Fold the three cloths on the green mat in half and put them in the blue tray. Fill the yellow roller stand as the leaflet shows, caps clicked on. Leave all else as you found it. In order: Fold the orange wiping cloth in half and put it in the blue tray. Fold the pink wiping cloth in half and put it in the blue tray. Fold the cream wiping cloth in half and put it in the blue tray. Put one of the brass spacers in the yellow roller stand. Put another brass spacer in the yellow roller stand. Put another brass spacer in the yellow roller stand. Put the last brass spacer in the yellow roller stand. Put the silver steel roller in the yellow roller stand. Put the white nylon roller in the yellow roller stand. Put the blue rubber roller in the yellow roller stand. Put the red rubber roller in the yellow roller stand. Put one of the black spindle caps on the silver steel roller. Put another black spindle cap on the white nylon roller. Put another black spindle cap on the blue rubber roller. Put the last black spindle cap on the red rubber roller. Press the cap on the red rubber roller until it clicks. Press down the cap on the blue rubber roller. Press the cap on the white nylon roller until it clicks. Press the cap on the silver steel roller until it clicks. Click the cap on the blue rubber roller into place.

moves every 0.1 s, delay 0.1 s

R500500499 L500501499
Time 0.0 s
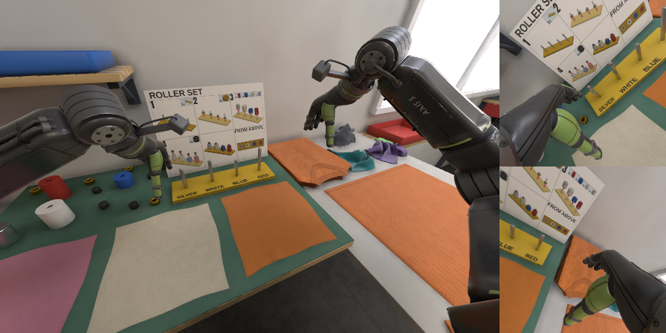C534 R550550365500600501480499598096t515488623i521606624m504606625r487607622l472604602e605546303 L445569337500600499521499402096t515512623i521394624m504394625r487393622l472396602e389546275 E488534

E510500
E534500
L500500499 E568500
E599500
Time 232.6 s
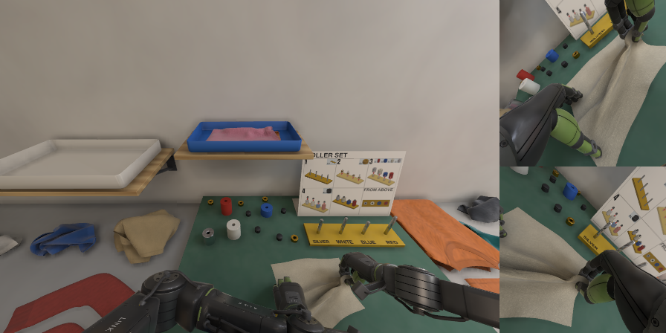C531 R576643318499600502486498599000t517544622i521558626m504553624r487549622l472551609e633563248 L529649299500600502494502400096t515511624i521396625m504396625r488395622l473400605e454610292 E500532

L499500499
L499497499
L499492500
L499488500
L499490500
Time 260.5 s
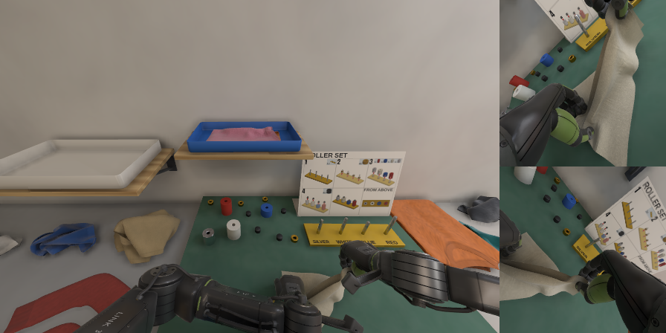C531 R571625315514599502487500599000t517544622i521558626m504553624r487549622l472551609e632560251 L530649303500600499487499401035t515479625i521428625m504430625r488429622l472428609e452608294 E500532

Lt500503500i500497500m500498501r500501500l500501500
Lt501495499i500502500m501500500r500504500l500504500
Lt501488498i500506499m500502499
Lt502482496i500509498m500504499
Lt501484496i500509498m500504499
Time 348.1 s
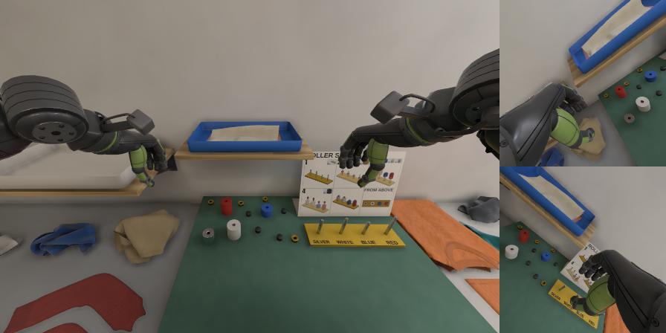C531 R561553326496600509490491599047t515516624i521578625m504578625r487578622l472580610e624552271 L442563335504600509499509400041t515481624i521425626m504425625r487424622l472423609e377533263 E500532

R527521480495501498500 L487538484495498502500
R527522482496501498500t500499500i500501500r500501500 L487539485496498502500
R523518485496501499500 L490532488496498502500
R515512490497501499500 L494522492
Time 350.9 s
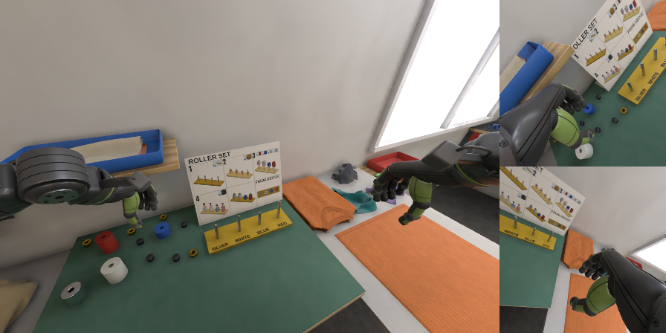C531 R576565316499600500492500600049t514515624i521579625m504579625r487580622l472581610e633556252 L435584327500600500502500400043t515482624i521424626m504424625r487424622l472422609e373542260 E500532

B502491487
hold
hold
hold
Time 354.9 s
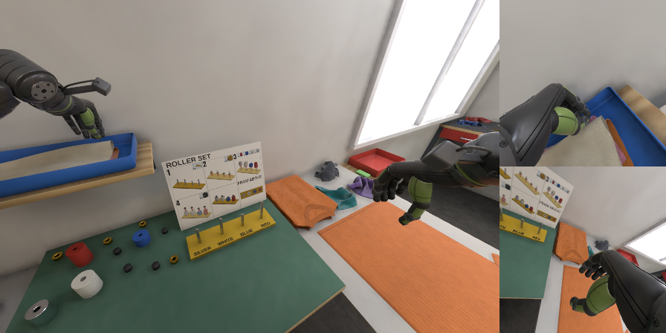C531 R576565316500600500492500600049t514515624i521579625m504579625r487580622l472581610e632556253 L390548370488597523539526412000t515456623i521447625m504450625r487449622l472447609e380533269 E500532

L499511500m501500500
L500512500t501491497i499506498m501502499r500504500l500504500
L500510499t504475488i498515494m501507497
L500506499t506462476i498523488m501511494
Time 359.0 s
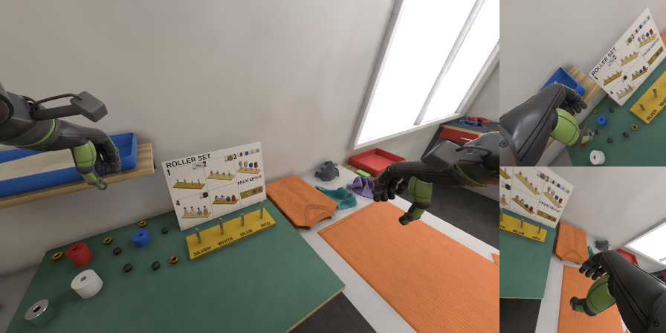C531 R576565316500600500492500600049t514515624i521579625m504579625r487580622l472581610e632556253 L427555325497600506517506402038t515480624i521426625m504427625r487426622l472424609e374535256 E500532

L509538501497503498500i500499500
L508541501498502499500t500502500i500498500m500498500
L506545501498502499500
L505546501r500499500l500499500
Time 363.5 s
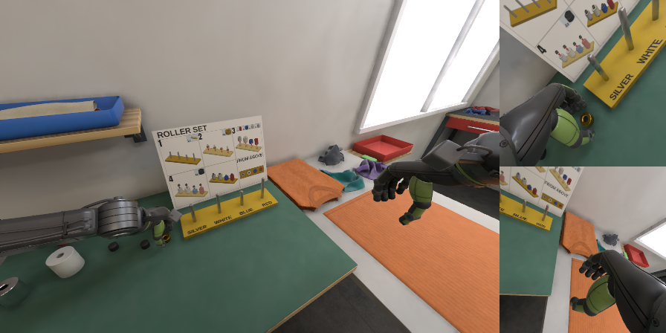C531 R576564316500600500492500600049t514515624i521579625m504579625r487580622l472581610e632556253 L435618337500600499512499401042t515482624i521425625m504424625r487423622l472422609e377550271 E500532

L500506499
hold
L500502500
hold
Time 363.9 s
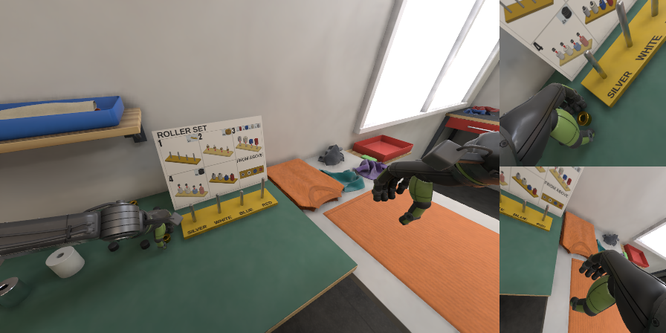C531 R576565316500600500492500600049t514515624i521579625m504579625r487580622l472581610e632556254 L435620337500600500512500401042t515482624i521425625m504424625r487423622l472422609e377551271 E500532

hold
hold
Lt500501500
hold
L499501499
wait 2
L500501500
hold
Lt500495500i500505500m500505500r500506500l500504500
hold
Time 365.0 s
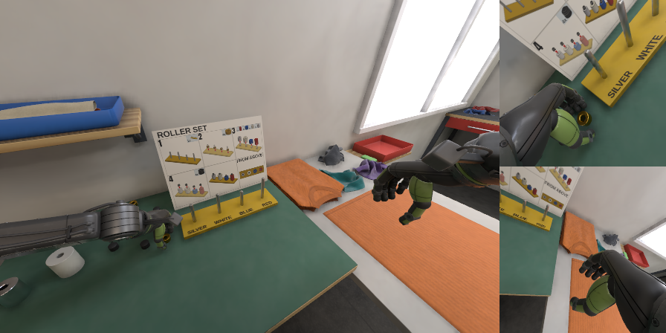C531 R576565316500600500492500600049t514515624i521579625m504579625r487580622l472581610e632556253 L434620337500600500512500401041t515482624i521426625m504425625r487425622l472422609e376551271 E500532

Li500505500m500505500r500506500l501504500
Lt500496500i500505500m500505500r500506500l501505500
Li500505500m500505500r500506500
Lt500496500i500505500m500505500r500506500l500504500
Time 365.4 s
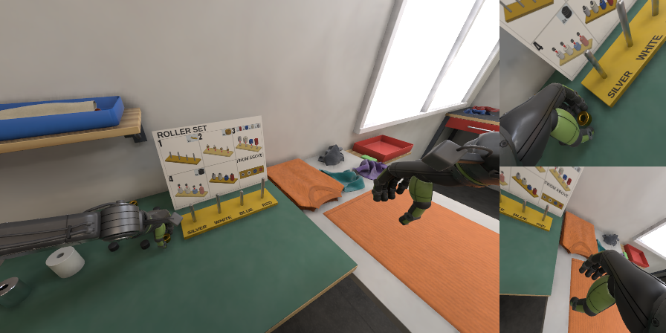C531 R576565316500600500492500600049t514515624i521579625m504579625r487580622l472581610e632556254 L434620337500600500512500401030t515477624i521433625m504432625r487433622l473429609e376551271 E500532

Lt500496500i500505500m500505500r500506500l500505500
Lt500495500i500505500m500505500r500506500l500505500
Lt500495500i500506500m500505500r500506500l500505500
Lt500499500i500506500m500500499r500506500l500506500
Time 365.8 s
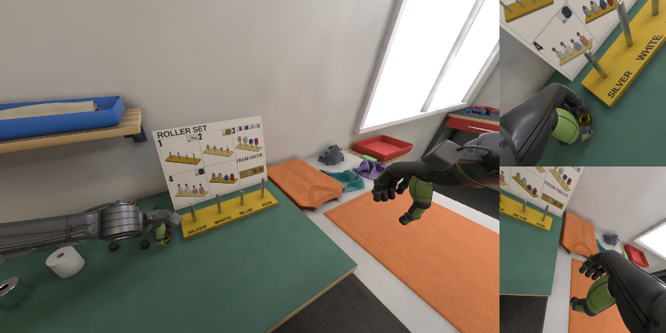C531 R576565316500600500492500600049t514515624i521579625m504579625r487580622l472581610e632556254 L434620337500600499512499401023t515475625i521438626m504437626r487441622l473435609e376551271 E500532

Lt500493499i499503499m500502499r501502500l500507500
Lt501485496i499506497m500504498
Lt502479494i499508496m501505498
Lt502478493i500510496m501506498
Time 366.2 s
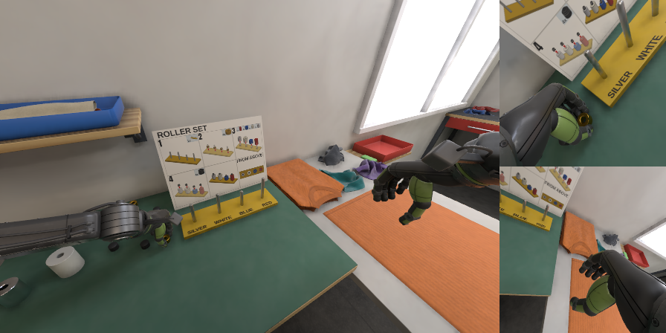C531 R576565316500600500492500600049t514515624i521579625m504579625r487580622l472581610e632556254 L434620337500600499512499401020t515473624i521439625m504437625r488443622l473441610e376551271 E500532

Lt501485496i500507498m501505498
Lt501487496
Lm500506498
hold
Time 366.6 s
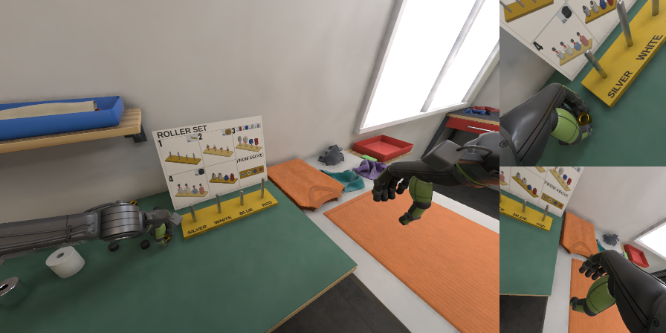C531 R576565316500600500492500600049t514515624i521579625m504579625r487580622l472581610e632556254 L434620337500600500512500401020t515472624i522439625m504436625r488443622l473442609e376551271 E500532

hold
L500496500
L500490500
L502484500500501500500
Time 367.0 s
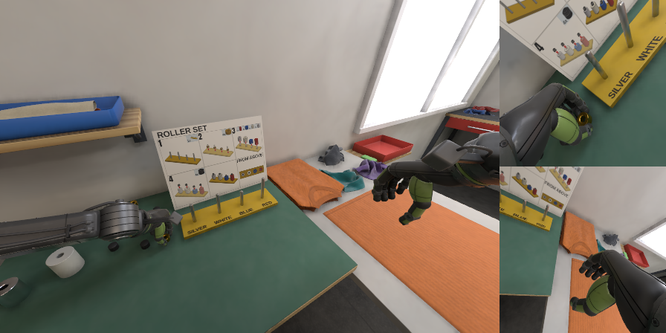C531 R576565316500600500492500600049t514515624i521579625m504579625r487580622l472581610e632556253 L434618337500600499512499401020t515472624i522439625m504436625r488443622l473442609e376550270 E500532

L503479501
L504476502500502500500t501485496i499509497
L506474503t501482495i499510496m501507497e502488501
L508470506500502500500t502480494i499511496m501508497e505484504
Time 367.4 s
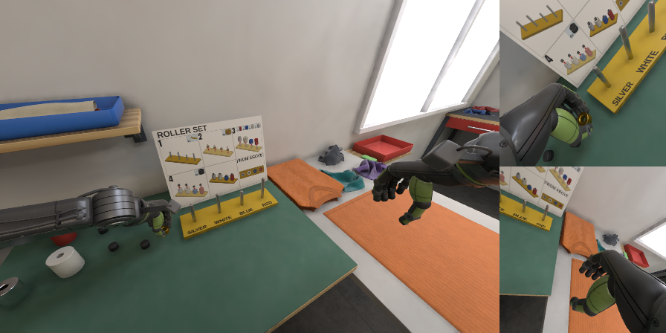C531 R576565316500600500492500600049t514515624i521579625m504579625r487580622l472581610e632556253 L436608338500600499510499400019t515472624i522439625m504436625r488443622l473442609e377547270 E500532

L511467509500503500500e507485507
L513470510500504500500m500508497e509486509
L515475511500504500500e510486511
L517486513500504500500e513489515
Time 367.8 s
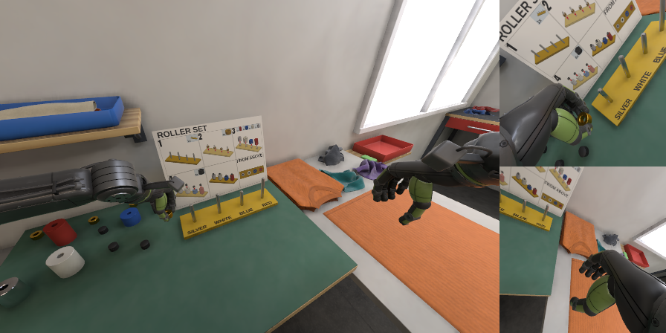C531 R576565316500600500492500600049t514515624i521579625m504579625r487580622l472581610e632556253 L442595342500600499504499400019t515472624i522439625m504436625r488443622l473442609e380540274 E500532

L520495516500503500500
L522501517500503500500
L523503517501503500500
L518504513501502500500
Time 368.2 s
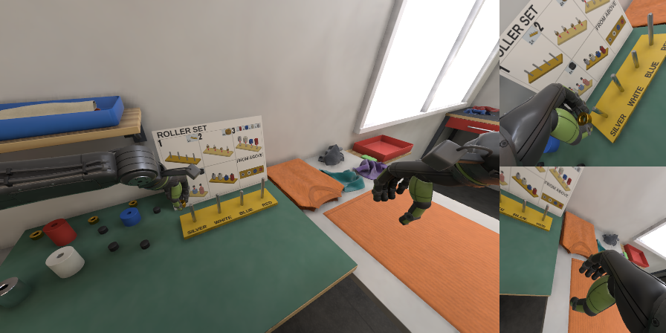C531 R576565316500600500493500600049t514515624i521579625m504579625r487580622l472581610e632556253 L451593350500600499499499400019t515472624i522439625m504436625r488443622l473442609e388537283 E500532

L511504508t501487497i499507498m500507498
L504504503500501499500
L500505501
hold
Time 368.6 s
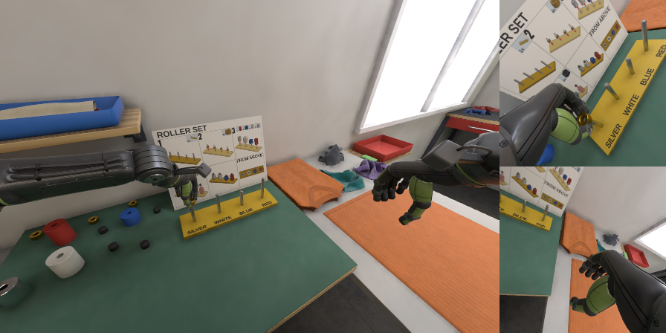C531 R576565316500600500492500600049t514515624i521579625m504579625r487580622l472581610e632556253 L454595352500600499498499400020t515472624i521439625m503437626r488443622l473442609e390538285 E500532

hold
hold
L499500500
L498501501
L498502501
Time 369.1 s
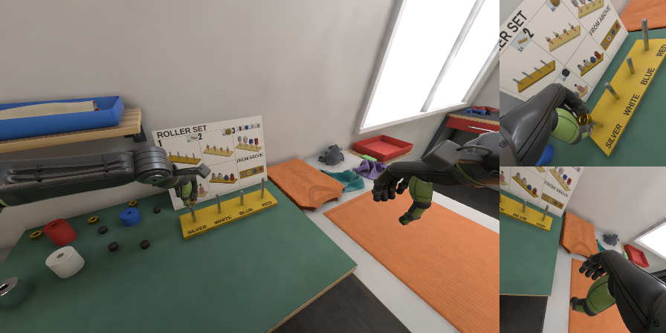C531 R576565316500600500492500600049t514515624i521579625m504579625r487580622l472581610e632556253 L454595353501600499498499400020t515472624i521439625m503437626r488443622l473442609e390538285 E500532

hold
L499503500
L500505500
L500506499
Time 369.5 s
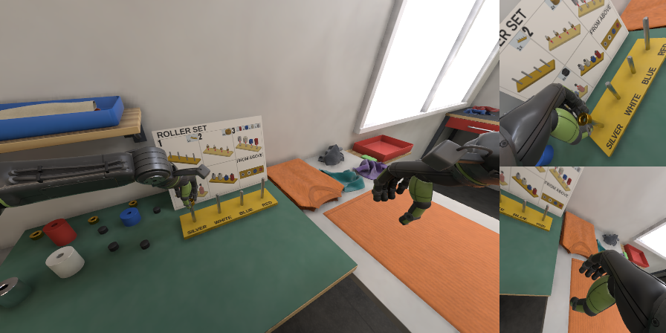C531 R576565316500600500492500600049t514515624i521579625m504579625r487580622l472581610e632556253 L454597353500600499498499400020t515472624i521439625m503437626r488443622l473442609e390539286 E500532

L500507499
L500508499
L500509499
L499508500
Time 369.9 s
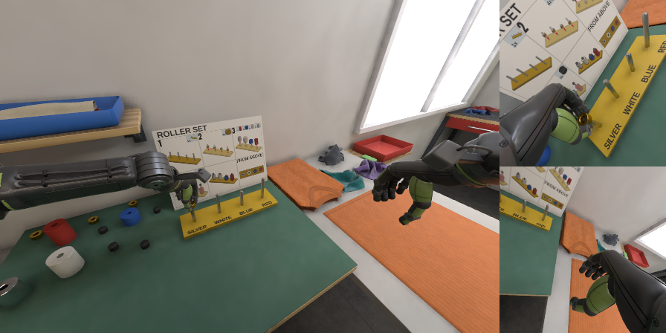C531 R576565316500600500492500600049t514515624i521579625m504579625r487580622l472581610e632556253 L454600353500600499498499400020t515472624i521439625m503437626r488443622l473442609e390540286 E500532

L499506500
hold
hold
hold
L499505499t499486496m501506497
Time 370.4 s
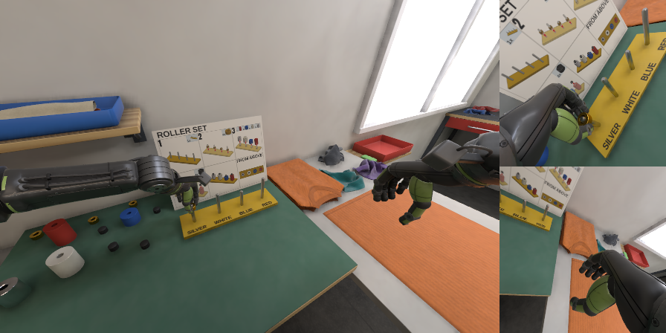C531 R576565316500600500492500600049t514515624i521579625m504579625r487580622l472581610e632556253 L454601353500600499498499400020t516473624i521439625m503437626r488443622l473442609e390541286 E500532

L499509499e501500501
L499513499
L500514500
L499516500t500483495i499509497m501507497
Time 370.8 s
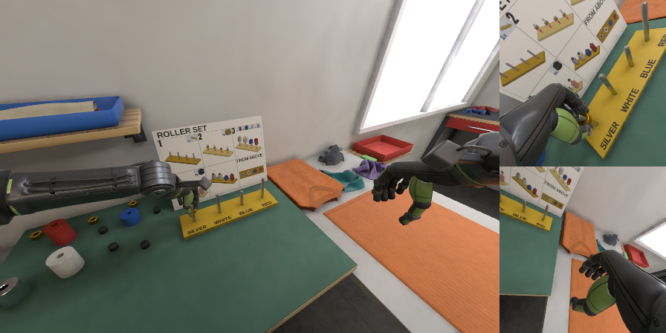C531 R576565316500600500492500600049t514515624i521579625m504579625r487580622l472581610e631556253 L454606353500600499498499400020t515472624i521439625m504437625r488443622l473442609e390542287 E500532

L499516500t500486496i499508497
L499516499i500507498
L499515499t500484496i500508498
L499512499t500485496
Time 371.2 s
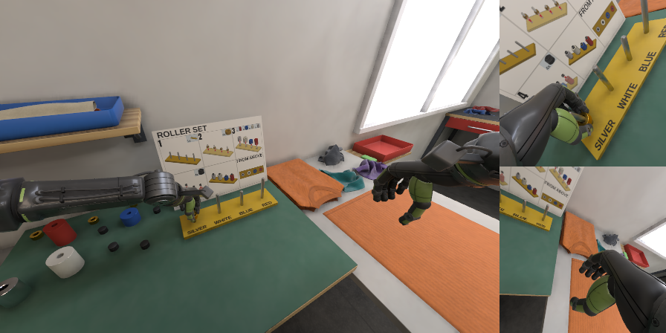C531 R576565316500600500492500600049t514515624i521579625m504579625r487580622l472581610e631556253 L454613353500600499498499400020t515472624i522439625m504437625r488443622l473442609e390545288 E500532

L500508500m500507498
L500505500t500487497i499507498
hold
Lt500486496
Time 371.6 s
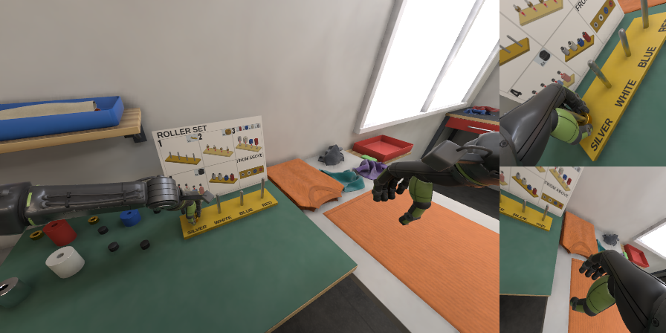C531 R576565316500600500492500600049t514515624i521579625m504579625r487580622l472581610e632556253 L454615353500600499498499400020t515473624i521439626m504437625r488443622l473442609e391547289 E500532

L499500499
Lt500489497i499505498m500505498
Lt500497499i500502499m500502499
Lt500501500i500499500m500499500r500499500l500499500
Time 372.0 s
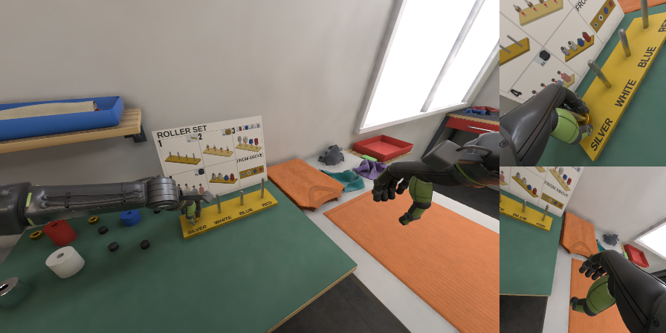C531 R576565316500600500492500600049t514515624i521579625m504579625r487580622l472581610e632556253 L454615353500600499498499400021t515473624i521439625m504436626r488443622l473442609e390547288 E500532

Lt500503500i500497500m500497500r500496500l500496500
Lt500505500i500495500m500495500r500494500l500494500
Lt500508500i500489500m500492500r500485500l499486500
Lt500503500i500491500l500488500
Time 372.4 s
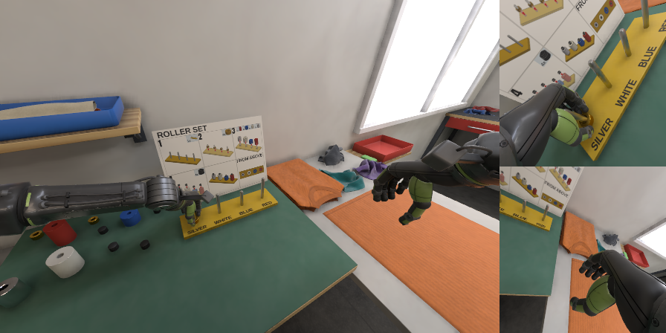C531 R576565316500600500492500600049t514515624i521579625m504579625r487580622l472581610e632556253 L454615353500600499498499400032t515479624i521432626m504431626r488435622l472434610e390546288 E500532

Li500495500m500497500l500491500
hold
Lt500499500i500501500
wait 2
L500493499
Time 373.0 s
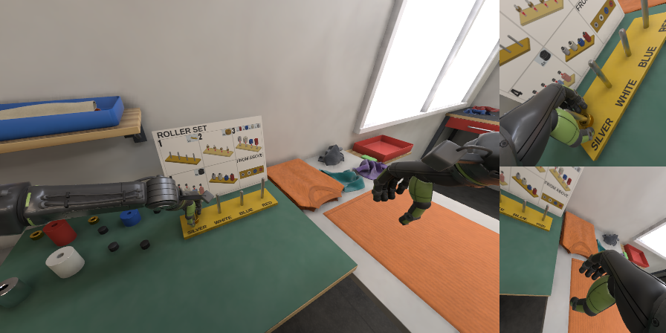C531 R576565316500600500492500600049t514515624i521579625m504579625r487580622l472581610e632556253 L454615353500600499498499400036t515479624i521428626m504428626r488427622l472425610e390546288 E500532

L500483500t500501500i500499500m500499500l500499500e501488498
L500474500
L500470499i500498500m500498500r500499500
L500468499t500501500
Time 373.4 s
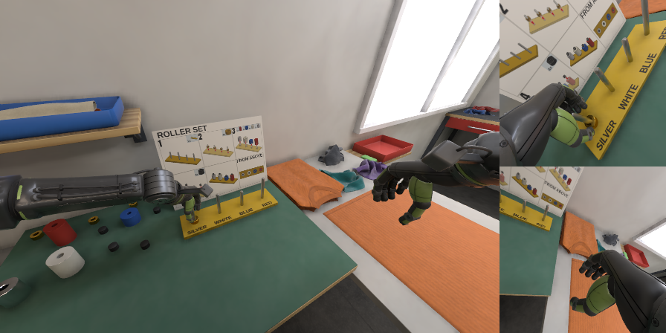C531 R576565316500600500492500600049t514515624i521579625m504579625r487580622l472581610e632556253 L454606353501600499498499400038t515480624i521427626m504427626r488427622l472424610e390541287 E500532

L499469499l500499500
L499475500
L500483500
L500492499
